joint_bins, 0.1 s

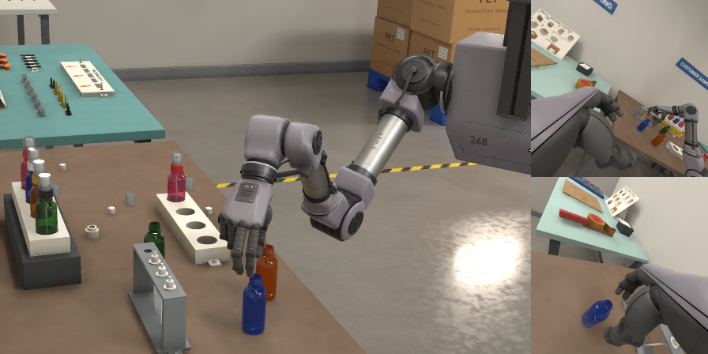R joints 38 11 102 19 -103 -5, 601 -310 135, 0 0 -100, 98 19 0, 57, tips 14 11 124, 24 83 125, 5 83 125, -11 40 66, -27 37 59. L joints 25 42 115 100 -71 45, 501 203 251, -26 -90 -34, -96 27 0, 62, tips 15 -9 125, 24 -85 125, 5 -86 125, -11 -40 66, -27 -37 60. Torso joints 388. Base. Camera 1784 319 787, -83 -43 -35, -48 88 5

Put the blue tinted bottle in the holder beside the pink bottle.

129 124 126 122 128 126 152 128 128 128 128 128 128 128 128 128 128 128 128 128 128 128 128 128 128 128 128 128 164 128 128 128 128 128 128 128 128 128 128 128 128 128 128 128 128 128 128 128
